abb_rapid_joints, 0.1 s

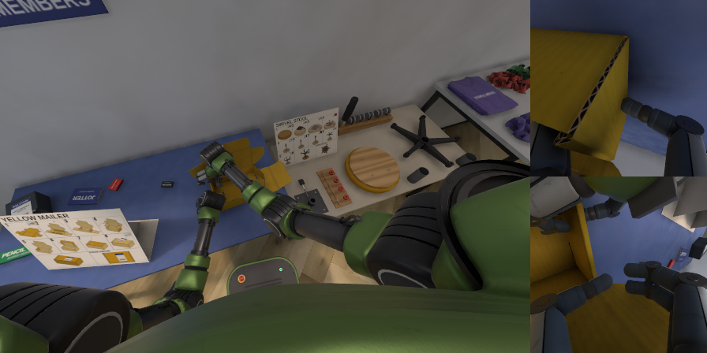R joints -34 29 66 -4 -88 -65, 557 178 115, 0 63 -77, -20 76 62, 13, tips 0 -15 129, 12 14 130, -12 14 130. L joints -16 -7 95 -34 -77 -53, 505 150 23, 48 -21 -85, -5 96 -26, 6, tips 0 10 128, 12 -13 132, -12 -12 131. Torso joints 695. Base. Camera 98 -12 903, 48 -10 -87, -20 -98 0
T_ROB_R: MoveAbsJ [-33.9,28.5,65.7,-4.1,-88.3,-65.1], vmax, fine, tool0;
T_ROB_R: g_MoveTo 12.5;
T_ROB_R: Set_thumb [0.0,-15.3,129.2];
T_ROB_R: Set_index [11.5,14.3,130.2];
T_ROB_R: Set_middle [-11.5,14.3,130.4];
T_ROB_L: MoveAbsJ [-16.4,-7.0,95.4,-33.6,-77.5,-53.2], vmax, fine, tool0;
T_ROB_L: g_MoveTo 5.7;
T_ROB_L: Set_thumb [0.0,10.4,128.0];
T_ROB_L: Set_index [11.5,-12.6,131.9];
T_ROB_L: Set_middle [-11.5,-12.2,130.9];
Set_torso [694.7];
Set_base [0.0,0.0,0.0];

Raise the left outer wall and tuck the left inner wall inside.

T_ROB_R: MoveAbsJ [-33.9,28.2,66.2,-4.1,-88.5,-65.1], vmax, fine, tool0;
T_ROB_R: g_MoveTo 12.7;
T_ROB_R: Set_thumb [0.0,-15.0,128.8];
T_ROB_R: Set_index [11.5,14.6,130.4];
T_ROB_R: Set_middle [-11.5,15.0,130.3];
T_ROB_L: g_MoveTo 0.0;
T_ROB_L: Set_thumb [0.0,8.3,126.9];
T_ROB_L: Set_index [11.5,-11.2,131.4];
T_ROB_L: Set_middle [-11.5,-8.9,128.9];
